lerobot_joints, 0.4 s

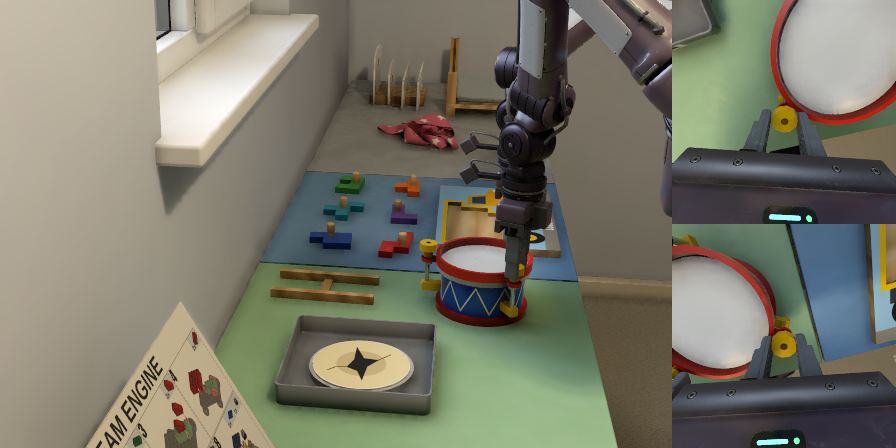R joints 98 44 -110 121 -74 -2 164, 385 -158 111, 0 0 -100, 2 -100 0, 27. L joints 132 -8 -137 119 -27 16 -157, 342 0 113, 1 0 -100, -10 -100 0, 31. Torso joints 686. Base. Camera 59 1449 745, 35 -86 -36, -92 -38 1
{"right_j1.pos": 98.3, "right_j2.pos": 43.9, "right_j3.pos": -110.1, "right_j4.pos": 120.6, "right_j5.pos": -74.5, "right_j6.pos": -2.0, "right_j7.pos": 164.0, "right_grip.pos": 24, "left_j1.pos": 132.0, "left_j2.pos": -8.3, "left_j3.pos": -136.9, "left_j4.pos": 119.2, "left_j5.pos": -27.4, "left_j6.pos": 15.9, "left_j7.pos": -157.4, "left_grip.pos": 28, "t1.pos": 685.7, "forward.pos": 0.0, "left.pos": 0.0, "turn_left.pos": 0.0}

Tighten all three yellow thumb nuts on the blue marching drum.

{"right_j1.pos": 98.5, "right_j2.pos": 43.8, "right_j3.pos": -110.3, "right_j4.pos": 120.5, "right_j5.pos": -74.5, "right_j6.pos": -2.0, "right_j7.pos": 160.9, "right_grip.pos": 37, "left_j1.pos": 131.7, "left_j2.pos": -8.0, "left_j3.pos": -136.5, "left_j4.pos": 119.0, "left_j5.pos": -28.3, "left_j6.pos": 16.1, "left_j7.pos": -154.5, "left_grip.pos": 36, "t1.pos": 685.7, "forward.pos": -0.1, "left.pos": 0.0, "turn_left.pos": 0.0}
